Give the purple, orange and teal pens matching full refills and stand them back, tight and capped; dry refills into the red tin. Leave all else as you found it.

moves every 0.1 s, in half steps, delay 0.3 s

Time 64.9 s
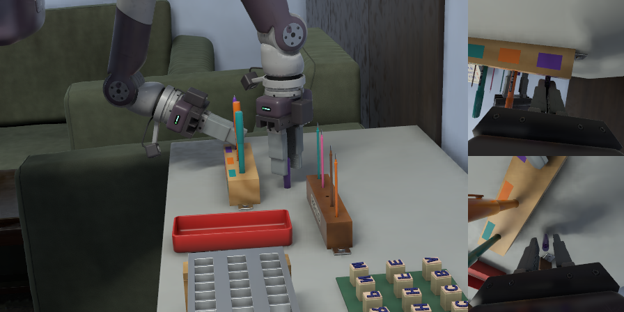C517 R514608568500600500565500576030e477493550 L497597591590542486516500599009e451505597

R498498500500500500470
hold
hold
hold
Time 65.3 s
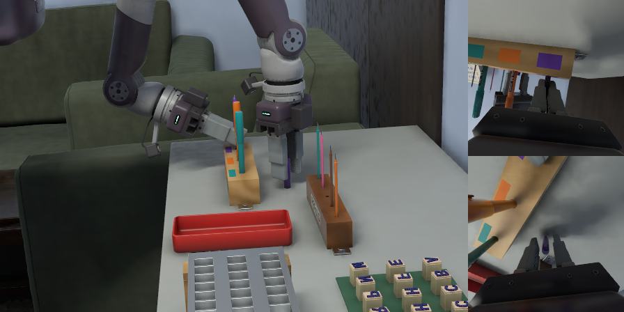C517 R513608568500600500565500576025e477494550 L497597591590542486516500599009e451505597

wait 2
R498486498500496500500
R498472498500492500500
R498454500500486500500
R496438502498478500500
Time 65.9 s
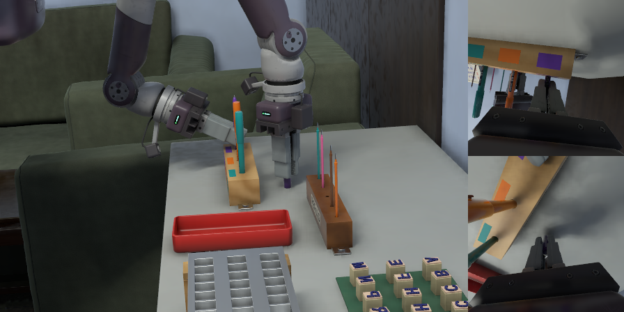C517 R513608568500600500565500576011e477493549 L497597591590542486516500599009e451505597

R492430508498472500500
R489434511500470500500
R485438515500468502500
R481444517500466502500
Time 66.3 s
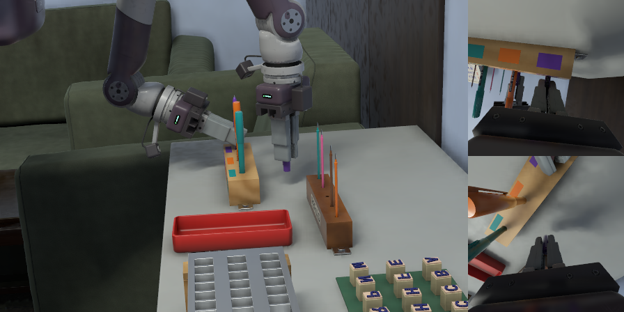C517 R513597568501600500554500584011e476481550 L497597591590542486516500599009e451505597

R481444519500466500500
R481444519500466500500
R483446519500466502500
R483446521500466502500
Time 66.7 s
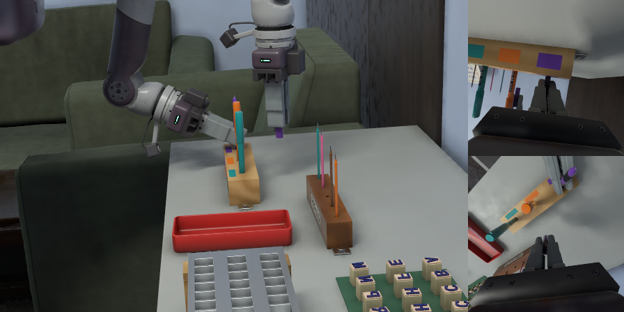C517 R510584572501600500531499595011e472469551 L497597591590542486516500599009e451505597

R479454525500468500500
R472464528500468500500
R468478534500466500500
R464490540500466502500
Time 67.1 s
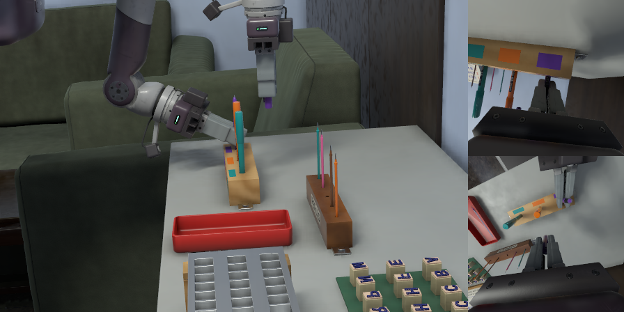C517 R506572577500600501505499600011e467460553 L497597591590542486516500599009e451505597

R462496542500466500500
R464500542500468500500
R470506532500470500500
R479510523500474500500
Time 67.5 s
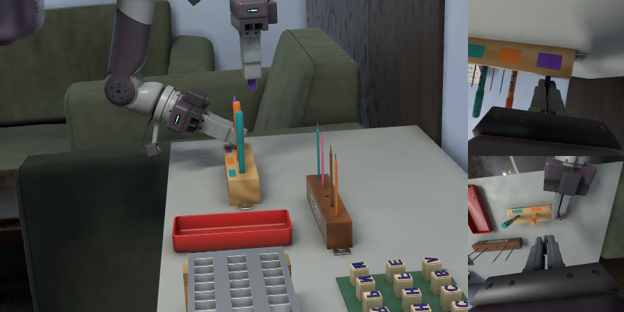C517 R499568585500600500479500598011e462457558 L497597591590542486516500599009e451505597

R487510511500482500500
R494508504500488500500
hold
hold
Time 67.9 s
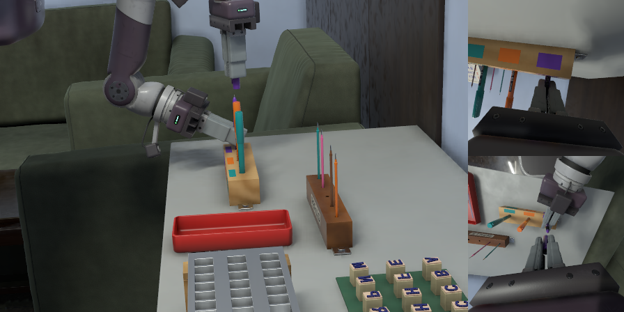C517 R493570591500600500458500591011e460459561 L497597591590542486516500599009e451505597

hold
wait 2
R498500498
hold
R498498498
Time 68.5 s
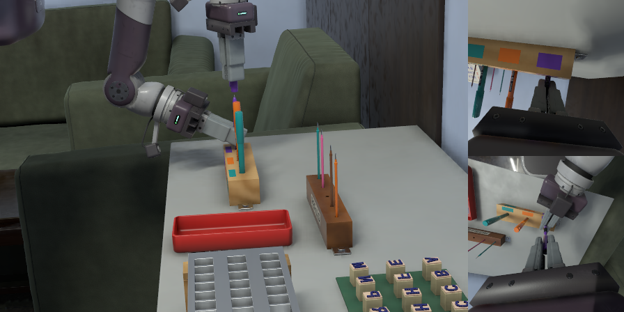C517 R493571592500600500455500589011e460460562 L497597591590542486516500599009e451505597

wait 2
R498502498
R498506498
R498512498
R498516500502502500500
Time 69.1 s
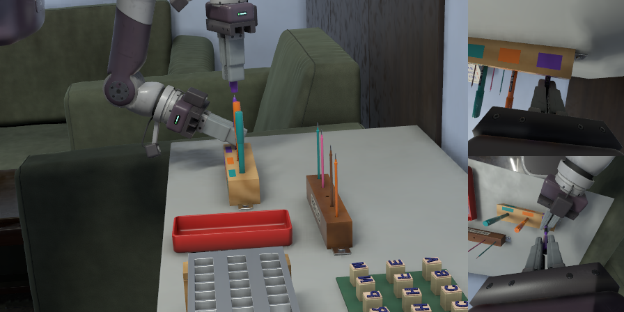C517 R493571591500600500455500589011e460460562 L497597591590542486516500599009e451505597

R498514500502516500500
R498510500500534500500
R498506500500558500500
R498500500500578500500
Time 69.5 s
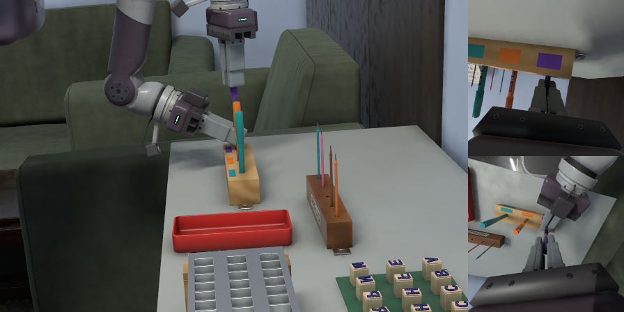C517 R493574591500600500457500590011e461462562 L497597591590542486516500599009e451505597

R498500500500588500500
R498500500500590500500
R498500500500590498500
R498498498500592498500
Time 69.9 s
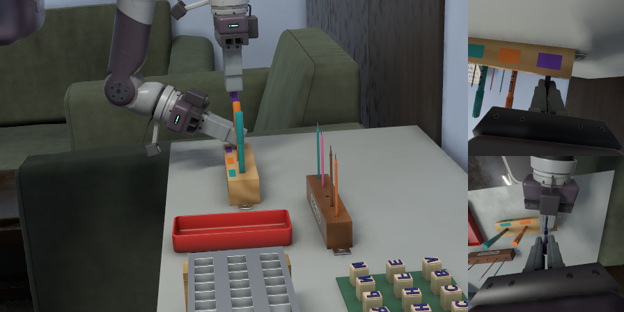C517 R493576591500600500505500600011e461463563 L497597591590542486516500599009e451505597

R498498498500590500500
R498498500502588500500
R498500500500582500500
R498500500500574500500
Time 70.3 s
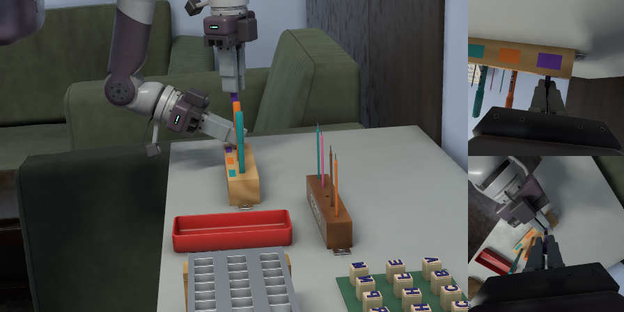C517 R493576591500600500568500573011e461463562 L497597591590542486516500599009e451505597

R500500500500558498500
R500500498500540498500
R498500498500522500500
hold
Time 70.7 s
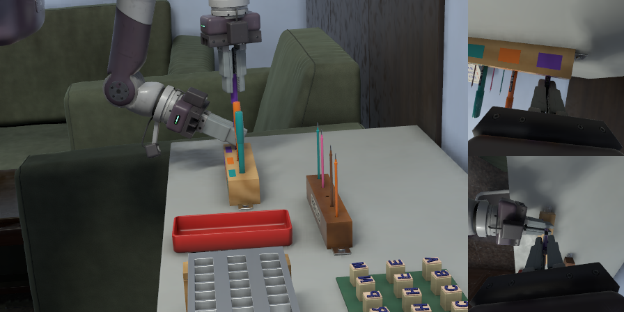C517 R493576592500600500597500522011e461463563 L497597591590542486516500599009e451505597

R498498500
hold
R498500500
R498508498
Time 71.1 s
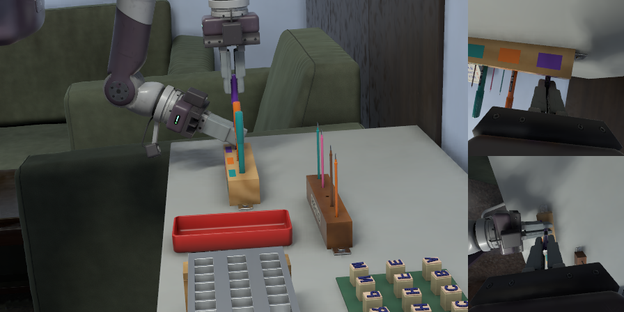C517 R493576591500600500600500508011e461464563 L497597591590542486516500599009e451505597

R498518498500502500500
R498524500500508500500
R500524500500516500500
R498518498500524500500
R498510498500534498500
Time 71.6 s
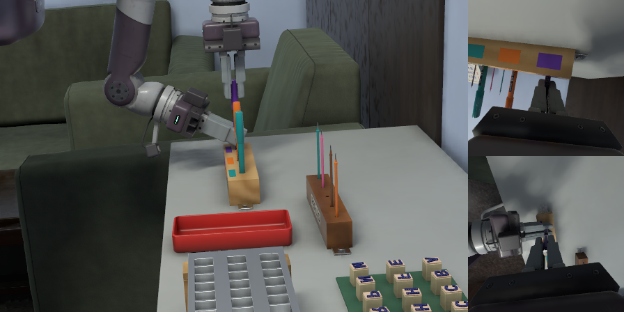C517 R493580591500600500600500505011e462467563 L497597591590542486516500599009e451505597

R498506500500544498500
R498502500500552500500
R500502500500554500500
R500502498500550500500
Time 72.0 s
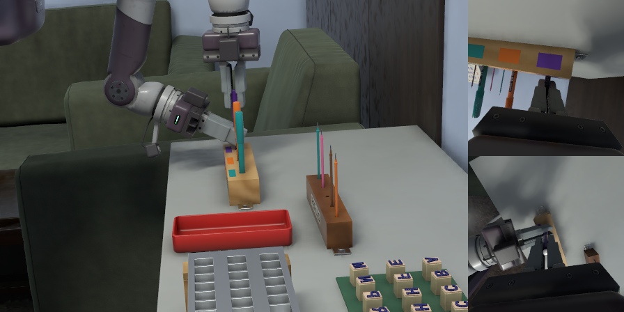C517 R493583591500600500598500479011e462469564 L497597591590542486516500599009e451505597

R498500498500540500500
R498500500500528498500
R498500500500514498500
hold
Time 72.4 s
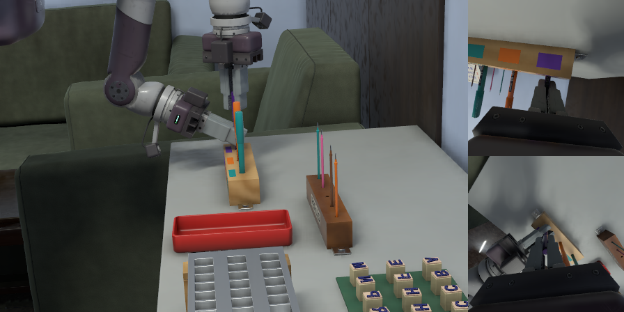C517 R493584591500600500584500445011e463470564 L497597591590542486516500599009e451505597

hold
R498502498500500500500
R498506498
R496512498
R496520498
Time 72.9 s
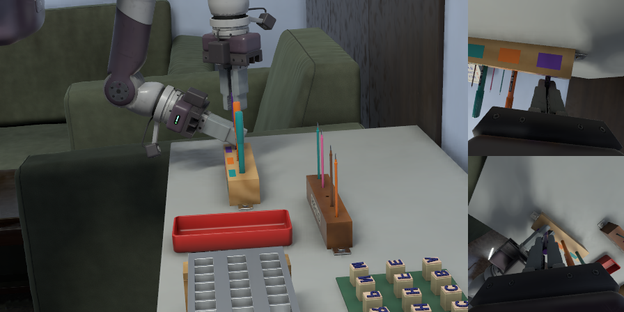C517 R493584591500600500580500440011e463470564 L497597591590542486516500599009e451505597

R496522496
R496526496500500502500
R496524496
R496520496
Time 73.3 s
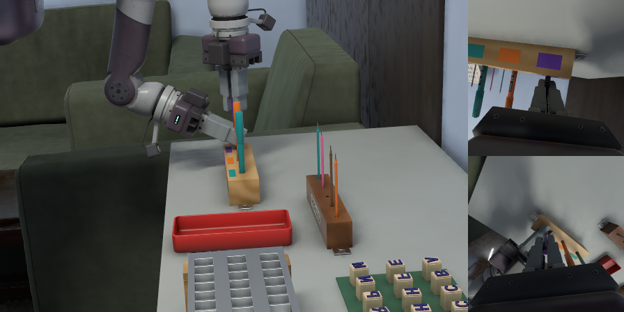C517 R493585591501600500580499439011e463471564 L497597591590542486516500599009e451505597

R496510496
R496502498
R498498498
R498494498
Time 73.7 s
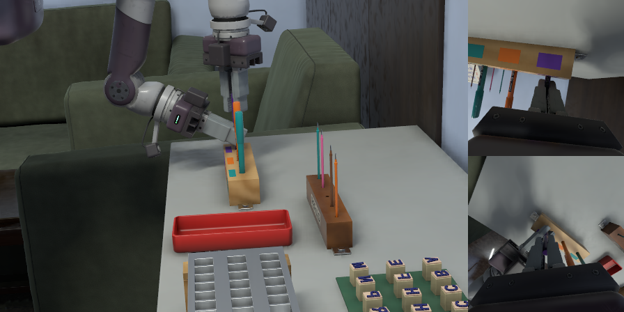C517 R493585591500600500579500439011e463471564 L497597591589542486515500599009e451505597

R498492498
hold
hold
hold
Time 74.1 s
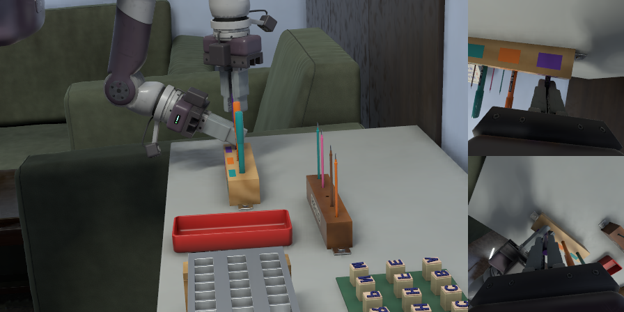C517 R493585591500600500579500439011e463471564 L497597591589542486515500599009e451504597

R498498500500500500500
hold
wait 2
R498498500500500500500
hold
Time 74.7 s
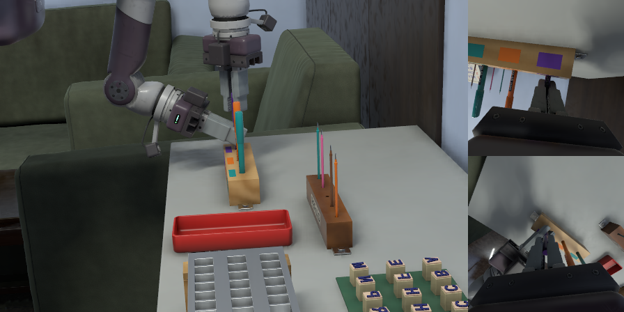C517 R493585592500600500579500439011e463471564 L497597591590542486515500599009e451505597

hold
hold
R498498498500500500518
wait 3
R498496500500498500500 L500498500500500500521
R498484500500492500500
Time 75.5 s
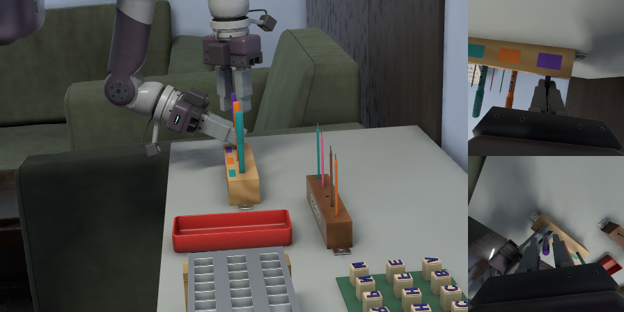C517 R493585591500600500579500439029e463470564 L497597591590542486516500599009e451505597

R498470498500486500500 L496498500
R498456496500478500500 L488498501
R498448496500470500500 L476498503
R498456492500466500500 L460496504
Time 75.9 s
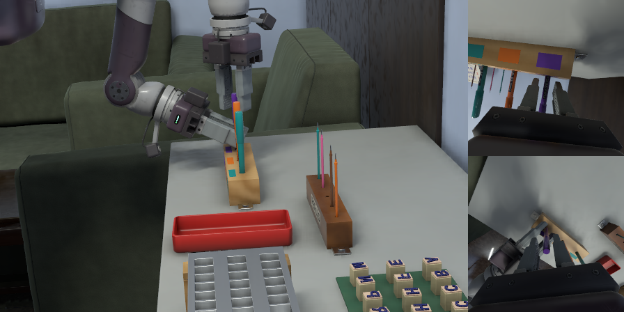C517 R493583592500600500582500442029e462468563 L497597591590542486516500599030e451505597

R499470486498464502500 L450494501500502500500
R499486480498464502500 L455496487500506500500
R499498476500464500500 L468496470500510498500
R499502474500464500500 L485496451500514500500
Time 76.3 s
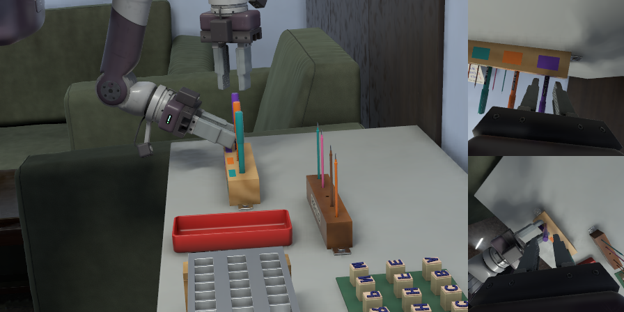C517 R493573590500600500593500463029e460460561 L490597591589542486516500599030e449505597

R499502474500464500500 L501494440500516500500
R500504472500464500500 L505496450500514500500
R499504474500464500500 L504498468500510500500
R499502476500464500500 L501498486
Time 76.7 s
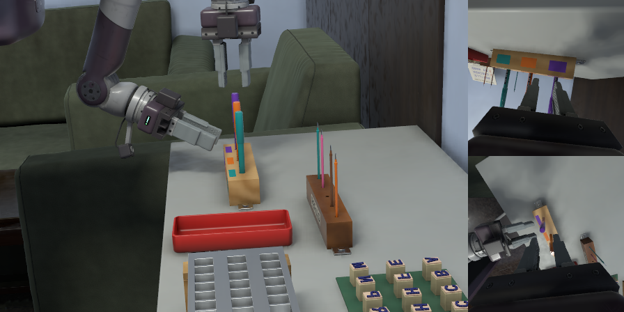C517 R493573585500600500600500491029e461459558 L485596583588542478524500597030e448505591

R499502476500464500500
R499502478500464500500
R497502478500468500500 L498498500
R499500484500478500500
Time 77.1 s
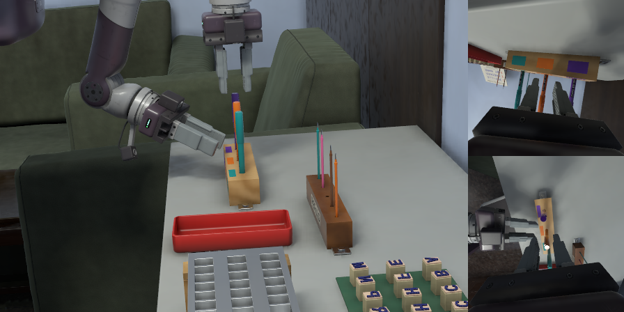C517 R494574579500600500598500519029e463458555 L486596577586542473530500595030e447504589

R501500490500486500500
hold
hold
hold
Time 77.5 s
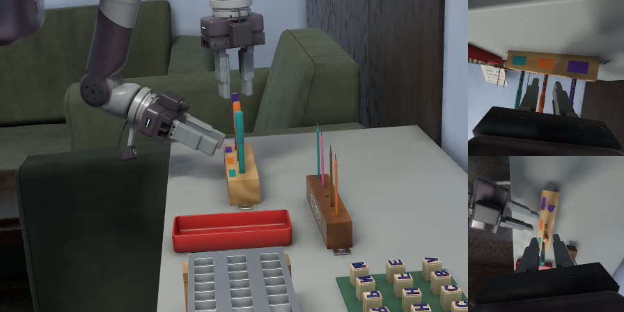C517 R494574575500600500592500539029e463458553 L486596577586542473530500595030e447504589

hold
hold
R498498502
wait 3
R496502500 L504500498
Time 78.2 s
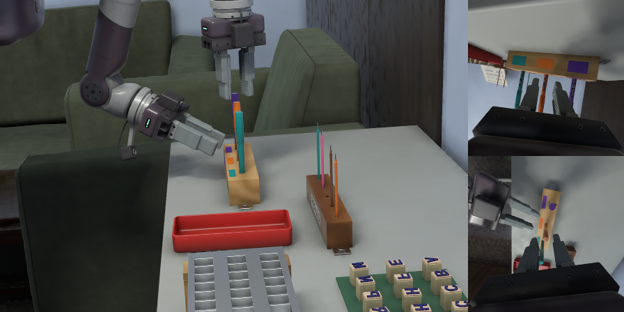C517 R494575575500600500592500540029e463458553 L486596577586542473530500595030e447504589

R496508500 L512502495
R498518500 L525504491
R498528498 L533504488
R498534498 L535504488
R498532500500500498500 L533500490
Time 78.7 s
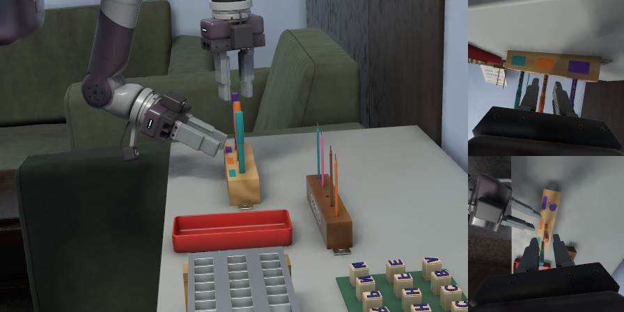C517 R494576575500600500592500540029e464460554 L488596577586542473530500595030e448505589

R498522500 L524498493
R496514500 L514498495
R498506500 L504498496
hold
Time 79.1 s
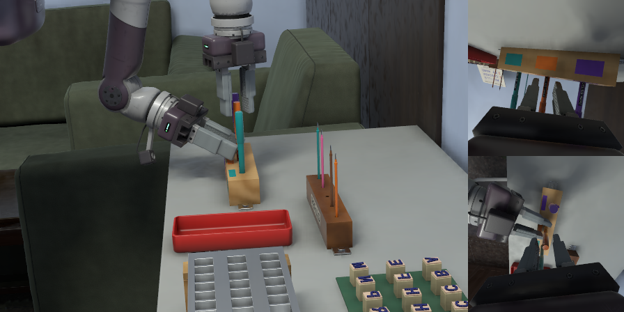C517 R494583575500600500592500540029e465464555 L495597575586542473530500595030e449505588

hold
R498498500500500500470 L498498500500498500470
hold
hold
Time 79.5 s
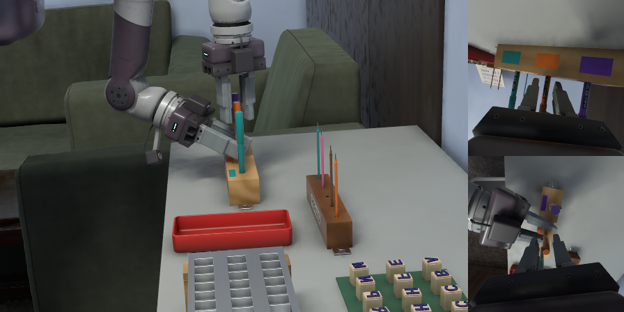C517 R494585575500600500592500540029e466466555 L498597574586542473530500595030e450504588

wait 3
R500494500
R500490500
R498484500
R498474500
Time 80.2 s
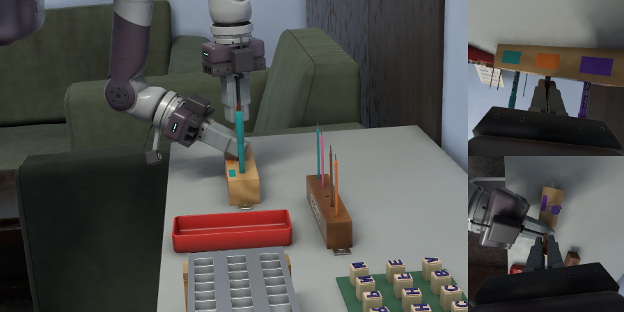C517 R494585575500600500592500540012e466466555 L498597574587542474529500596009e449504588

R498462500
R498454500
R498452500
R498450500
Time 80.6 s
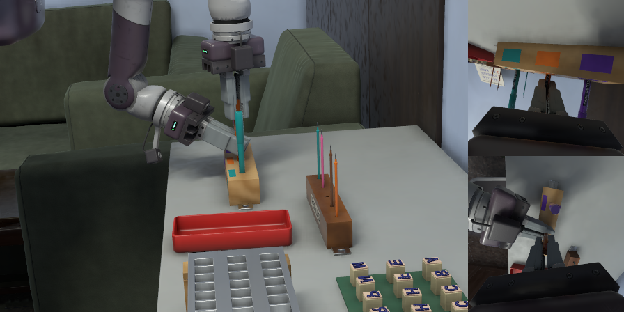C517 R494581575500600500592500540012e465462555 L498597574587542474529500596009e449504588

R498460500
R496474500
R498488500
hold
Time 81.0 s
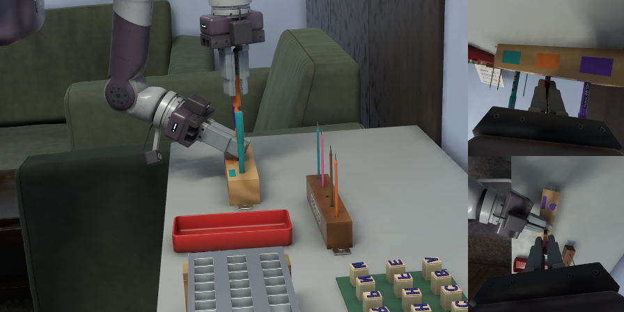C517 R494571575500600500592499540012e462455553 L498597574587542474529500596009e449504588

hold
hold
R510498495
R525498489
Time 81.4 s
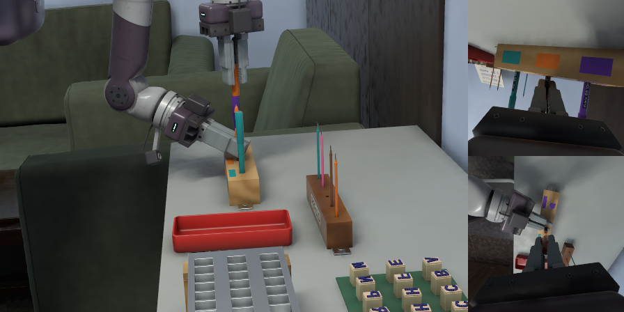C517 R494569575500600500592500540012e461454552 L498597574587542474529500596009e449504588

R543506484
R553518479
R549540479
R539562484
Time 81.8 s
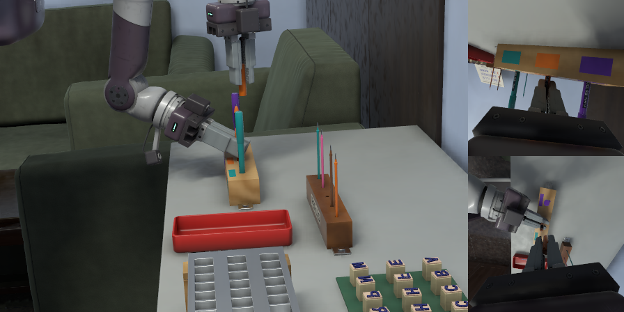C517 R498569574500600500592500540012e463454551 L498597574587542474529500596009e449504588

R531578488
R525586489
R520586493
R514582495
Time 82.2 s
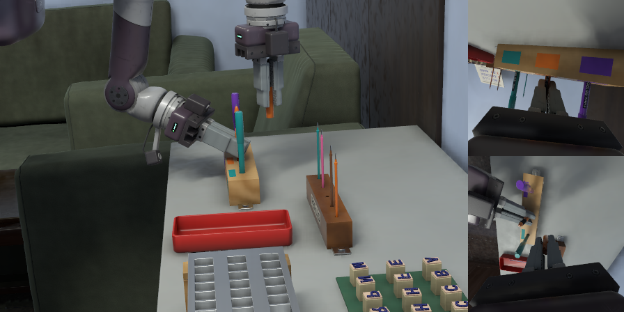C517 R509583569499600500592501540012e472469549 L498597574587542474529500596009e449504588

R508574494
R504562498
R500546500
R498530500
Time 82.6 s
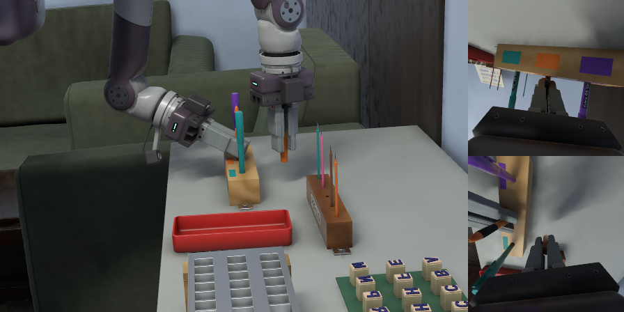C517 R513601568499600500592501540012e477487549 L498597574587542474529500596009e449504588

R498516500
R498506500
hold
hold
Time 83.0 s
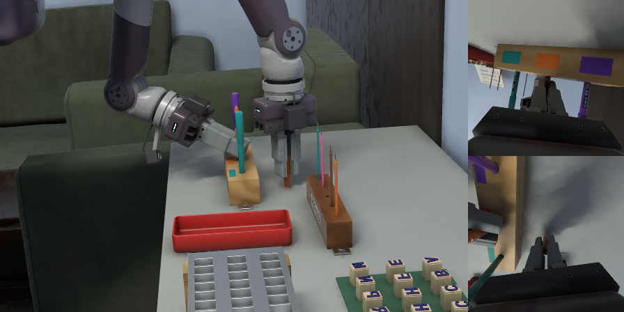C517 R513609568500600500592500540012e477494549 L498597574587542474529500596009e449504588

R498498500
hold
hold
R498498500
R498498500500500500510
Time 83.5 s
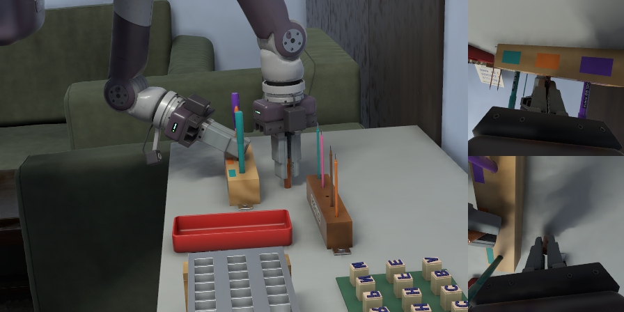C517 R514609568500600500592500540012e477494549 L498597574587542474529500596009e449504588

R498498500500500500504
hold
hold
R498494500500500500512
R496486500
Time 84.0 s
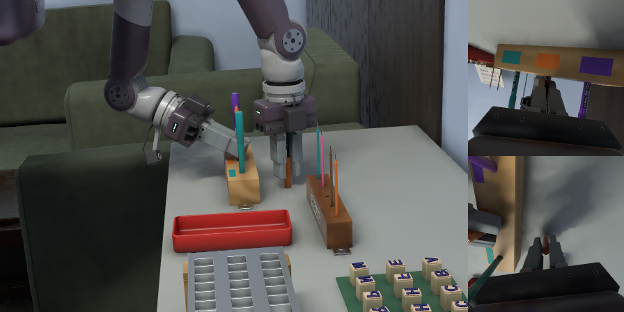C517 R514609568500600500592500540016e477494549 L498597574587542474529500596009e449504588

R496472500
R496450502
R492432502
R486420503
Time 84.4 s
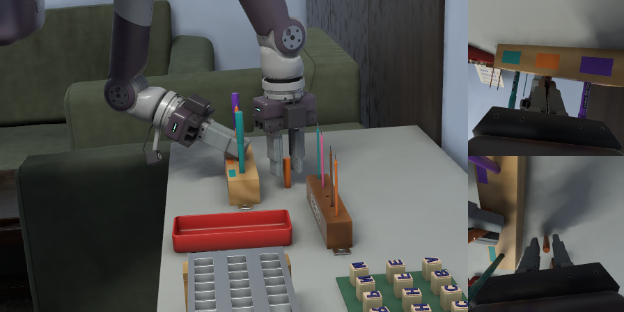C517 R513606568500600500592500540028e477491549 L498597574587542474529500596009e449504588

R480414507
R471414510
R461420514
R449436517
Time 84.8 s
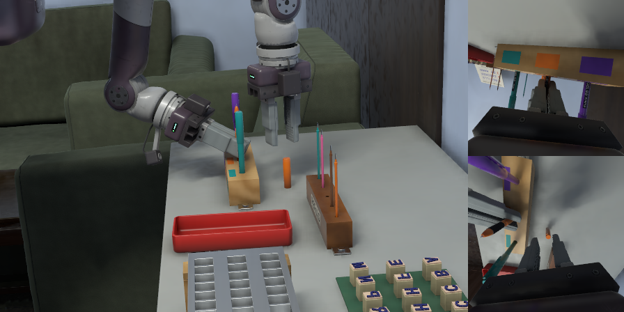C517 R511589569501600501592499540028e474475549 L498597574587542474529500596009e449504588

R443454521
R443480521
R451498517
R469506510
